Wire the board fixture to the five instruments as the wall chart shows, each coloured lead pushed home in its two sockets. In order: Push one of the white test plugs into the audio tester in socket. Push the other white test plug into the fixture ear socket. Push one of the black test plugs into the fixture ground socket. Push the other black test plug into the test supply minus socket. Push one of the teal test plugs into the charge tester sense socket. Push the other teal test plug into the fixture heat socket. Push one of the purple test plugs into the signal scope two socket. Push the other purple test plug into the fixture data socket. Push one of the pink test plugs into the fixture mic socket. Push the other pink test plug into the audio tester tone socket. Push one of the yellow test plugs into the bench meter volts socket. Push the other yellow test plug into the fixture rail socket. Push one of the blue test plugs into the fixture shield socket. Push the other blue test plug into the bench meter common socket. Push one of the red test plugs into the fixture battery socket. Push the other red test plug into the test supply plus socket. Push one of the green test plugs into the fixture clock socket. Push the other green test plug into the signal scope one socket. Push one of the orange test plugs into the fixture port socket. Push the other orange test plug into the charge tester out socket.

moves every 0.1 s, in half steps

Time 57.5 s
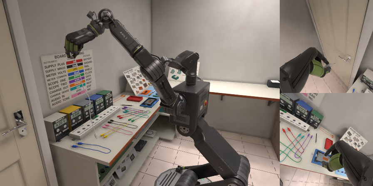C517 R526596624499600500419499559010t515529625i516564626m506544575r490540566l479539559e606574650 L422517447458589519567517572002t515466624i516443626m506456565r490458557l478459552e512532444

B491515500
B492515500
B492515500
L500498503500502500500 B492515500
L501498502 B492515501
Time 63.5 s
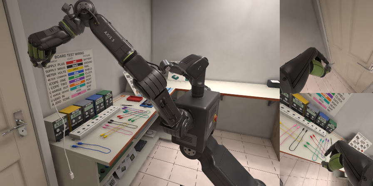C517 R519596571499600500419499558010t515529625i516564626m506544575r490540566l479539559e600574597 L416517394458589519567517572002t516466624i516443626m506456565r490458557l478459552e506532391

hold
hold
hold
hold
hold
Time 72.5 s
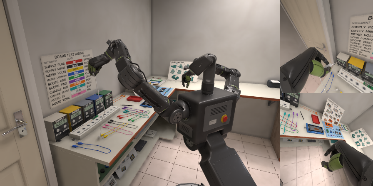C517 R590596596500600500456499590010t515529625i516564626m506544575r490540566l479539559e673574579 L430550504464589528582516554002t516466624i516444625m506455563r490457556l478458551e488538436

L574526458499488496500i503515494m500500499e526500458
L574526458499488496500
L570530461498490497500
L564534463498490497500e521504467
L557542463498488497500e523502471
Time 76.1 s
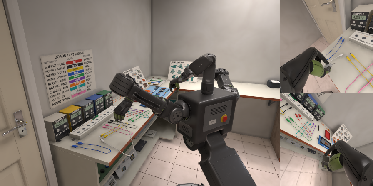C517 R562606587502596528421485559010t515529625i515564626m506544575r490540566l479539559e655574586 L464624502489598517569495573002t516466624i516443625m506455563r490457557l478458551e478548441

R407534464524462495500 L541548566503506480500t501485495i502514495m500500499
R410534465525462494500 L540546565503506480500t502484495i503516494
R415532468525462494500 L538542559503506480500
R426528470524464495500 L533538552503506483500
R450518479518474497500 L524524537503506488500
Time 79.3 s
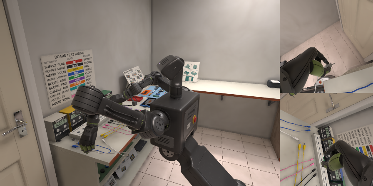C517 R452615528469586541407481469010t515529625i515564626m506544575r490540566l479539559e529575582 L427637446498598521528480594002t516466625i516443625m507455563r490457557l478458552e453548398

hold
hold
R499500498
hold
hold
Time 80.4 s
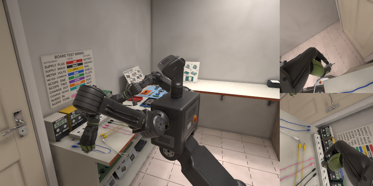C517 R452615528469586541407481469010t515529625i516564626m506544575r490540566l479539559e528575582 L427637446498598521528481594002t516466625i516443625m507455563r490457557l478458552e453548398

R480516473508492501500 L498496511500502497500
R465530456511490502500 L499496516499502496500
R453536443517486503500 L497494517
R446532436522482503500e436504436 L498494511
R446526436524480505500
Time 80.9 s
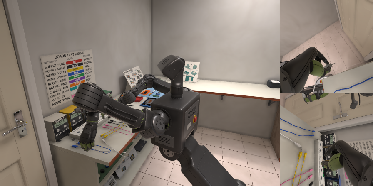C517 R439623514462578550412486455010t515529625i515564626m506544575r490540566l479539559e515578571 L426637450500598520528480594002t516466625i516443625m507455563r490457557l478458552e452547402

R454540444524480505500
R465556456522482503500
R482552476
R494536492503496500500
R502518499
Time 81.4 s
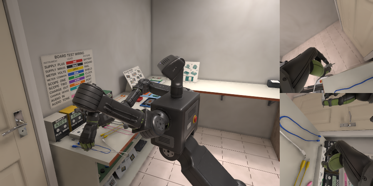C517 R431635506456571555417491445010t515529625i516564626m506544575r490540566l479539559e506584560 L426637450500598521528480594002t516466625i516443625m507455563r490457557l478458552e452547402

hold
hold
hold
hold
hold
R504510499501500502500
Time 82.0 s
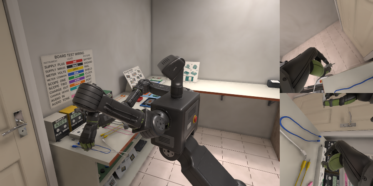C517 R431636506455570555417491445010t515529625i515564626m506544575r490540566l479539559e506584560 L426637450500598521528480594002t516466625i516443625m507455563r490457557l478458552e452547402

R507524492e493510490
R511540485504502502500e486528481
R513550481e487562485
R514554482502502503500e492586486
R514552485502502503500e499588488
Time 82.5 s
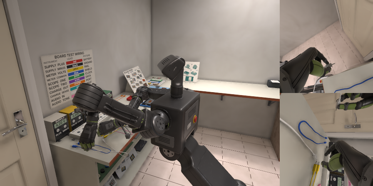C517 R434649502455568558417491446010t515529625i516564626m506544575r490540566l479539559e503597557 L426637450500598521528480594002t516466625i516443625m507455563r490457557l478458552e452547402

R509540488e502568489
R505526496e504542495
R503510500501500502500e501520494
hold
R503498500
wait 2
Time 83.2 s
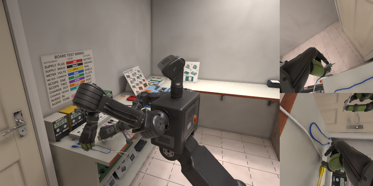C517 R435654501455567558416491446010t515529625i516564626m506544575r490540566l479539559e504608556 L426637450500598521528480594002t516466625i516443625m507455563r490457557l478458552e452547402

hold
R503498500496498498500
R506500501491492494500
R507504502491490494500
R504504502
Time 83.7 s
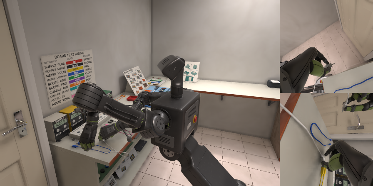C517 R435655501454571553419491442010t515529625i516564626m506544575r490540566l479539559e506608559 L426637450500598521528480594002t516466625i516443625m507455563r490457557l478458552e452547402

R503506500499500498500
R502508499
R503508500
R503498500
Rt503499500
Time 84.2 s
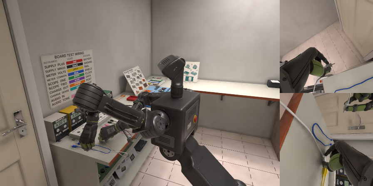C517 R435656501455572553419491442010t514529625i516564626m506544575r490540566l479539559e506608559 L426637450500598521528480594002t516466625i516443625m507455563r490457557l478458552e452547402

Rt503499500
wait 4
Rt503499500
hold
hold
Rt501504500i500495500
hold
Ri501494500
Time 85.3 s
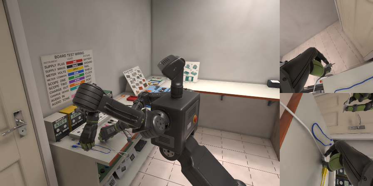C517 R435656501455572553419491443007t514531624i516561626m506544575r490540566l479539559e506608559 L426637450500598521528480594002t516466625i516443625m507455563r490457557l478458552e452547402

R501498502t501504500i501494500
Rt501504500i501494500
Rt501504500i501494500
Rt501505499i501494498m500500499
Rt501510497i501489495m500500497r500500497l501501498
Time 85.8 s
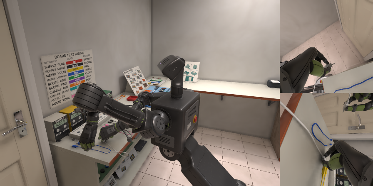C517 R435656501455572553419491442002t514533625i517556626m506544574r490540566l479539559e506608559 L426637450500598521528480594002t516466625i516443625m507455563r490457557l478458552e452547402

Rt501507497i501493496
Rm500500497r500500497l501500497
Rm500500497r500500497l500500498
Rm500500497l500500498
Rm500500497r500500497l500500498 Lt502491497i501505498
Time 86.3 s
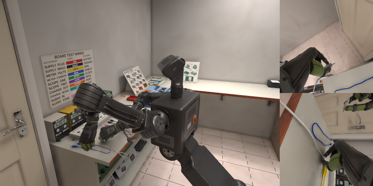C517 R435656501455572553419491443002t514533624i517556625m506544569r490540561l479539556e506608559 L426637450500598521528480594002t516466625i516443625m507455563r490457557l478458552e452547402

Rm500500497r500500497l501501498
hold
Rm500500497r500501498l500501498 Lt501494498i501507498
hold
R502498499
Rm500500499r500501499l500501499
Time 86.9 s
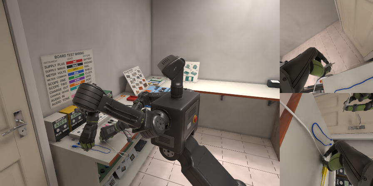C517 R435656501455572553419491443002t514533624i517556625m506544565r490541558l478541553e506608559 L426637450500598521528480594002t517465624i516442625m507455563r490457557l478458552e452547402

hold
hold
R510478493 L500494500506498495500
R518458487 L497490500513494488500
R523438488496494501500 L489476498520492480500
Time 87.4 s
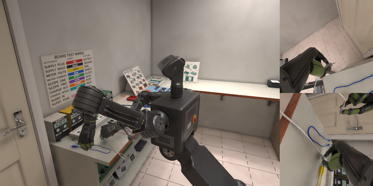C517 R437650499454572552419491442002t514533624i517556625m506544565r490542557l478542552e505607559 L426635450506596527524472593002t517465624i516442625m507455563r490457557l478458552e452549398

R528424494488490501500 L482462499523490478500
R527422510477484499500t502508498m500500499r499501499e532464554 L477450502523490478500t500493498
R524428522469478495500 L474444505523490481500
R520430535465478493500t502510497i501491497 L470436507521490482500
R518428539465480489500t501511497i501489496m500501499r500501499l500500499 L468428506520490483500
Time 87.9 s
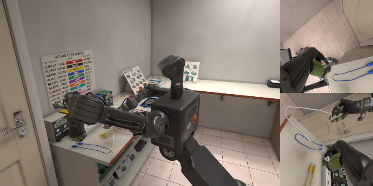C517 R443631503450583524429478433002t515534624i516556625m506544564r490542557l478542552e516599574 L418620451520585548507449586002t516465624i516442625m507455563r490457557l478458552e454554389

R516428545464486484500t502512497i502488496 L464424504518490484500
R514430547461492481500t502514496i502486495 L462422506518490484500
R511436549462500478500t502515495i503485494 L465422506518492487500t500493498i501509497
R508440548463506477500 L468426506515492489500t500491498i501510497r500500499
R508448544466512478500t501513496i502487495e531480519 L469434505513492491500t501489497i502512496l501500499e496492518
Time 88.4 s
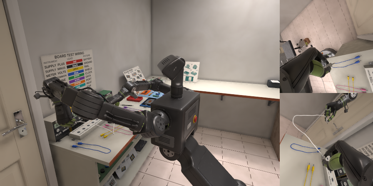C517 R447614514466594492426468441001t515534624i517556625m506545563r490543556l478542551e531592586 L408600453525573563492437577001t516465624i516443625m507455563r490457557l478458552e453551394

R508456538469518478500t501508498i500492497m500500499 L472440506511494492500t501491497i502510497m500500499e490494527
R506462535469522478500t501506499i500494498 L476446505508494494500t500493498i501508498
R505470531472522478500t502506498m500499500 L482454506508494497500i501507498
R507478522479518485500m500499501l501500501 L489466505506496498500m500500501
R504486512487512492500r500500501 L496480501t501493498l500500501
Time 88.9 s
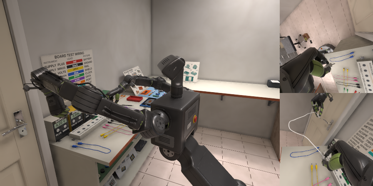C517 R449606521479594473412470464002t515533624i516556625m506545563r490543556l478542551e536589589 L402588454526568569486432572002t515465624i516443626m507455563r490457556l478458551e451549400

R504494505
hold
L501498502
hold
hold
hold
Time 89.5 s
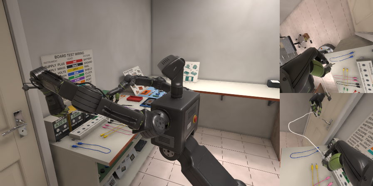C517 R449606521480594472411470465002t515533624i516556625m506544563r490543557l478542552e537589589 L402588454526568569486432572002t515465624i516443626m507455564r490457556l478458552e451549401

B502497500
B505490500
Rt500507498 B508483500
L506496508500500500500 B511476499
B514470499
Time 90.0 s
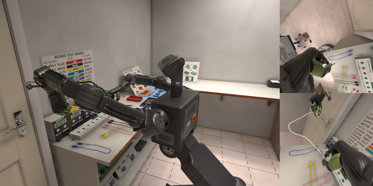C517 R450606528480594473411471465002t515533624i516556625m506544563r490543557l478542552e538590597 L403588461526567569486432572002t515465624i516443626m507455564r490457556l478458552e452549409

B516464499
B519459500
B522454500
B524449499
B525445498
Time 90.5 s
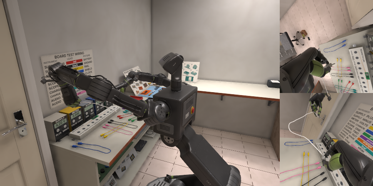C517 R455606554480594473411471465002t515533624i516556625m506544563r490543557l478542552e543590623 L407588487526567569486431571002t515465624i516443626m507455564r490457556l478458552e456549434

B527442499
B529439499
B529437499
B529436499
B530436499
